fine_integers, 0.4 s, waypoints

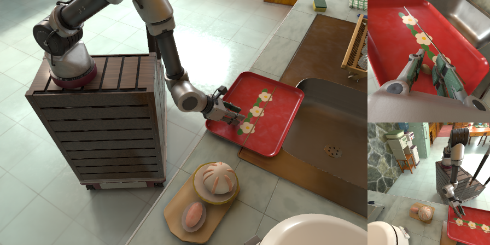R 474 563 39, -16 79 -60, 98 20 1, 29. Camera 1143 342 813, -64 2 -77, 4 100 0
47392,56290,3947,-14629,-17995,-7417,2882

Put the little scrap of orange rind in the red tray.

47351,56300,3780,-14640,-18002,-7395,5399
